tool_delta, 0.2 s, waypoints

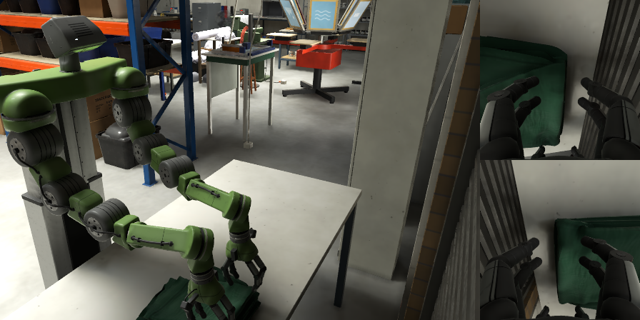R -68 822 776, 13 99 -5, -86 14 48, 65, tips 18 -40 147, 18 41 147, -18 40 147, -18 -39 147. L 22 821 939, 11 99 -8, 87 -14 -48, 65, tips 19 40 147, 18 -41 147, -18 -40 147, -18 39 147. Base. Camera 1702, 0 41 91, 100 -1 0

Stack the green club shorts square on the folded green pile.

R504510467504502500503t500499500i500500499m500501500r500499500 L504490467497501500504t500501500i500500499m500499500r500501500 B500500500
